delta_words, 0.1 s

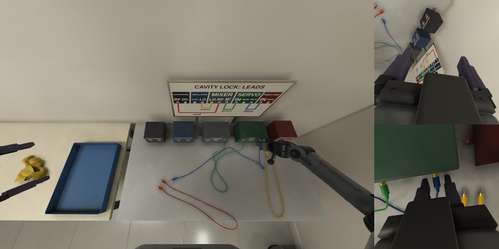R 495 818 252, 0 90 44, 100 -1 1, 32. L -430 362 55, 28 79 54, -40 -42 82, 94. Base. Head 0 64. Camera 872, 0 90 44, 100 0 0

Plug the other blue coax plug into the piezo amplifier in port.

R left 1 up 6 near 3 tipaway 0 L right 0 E500500
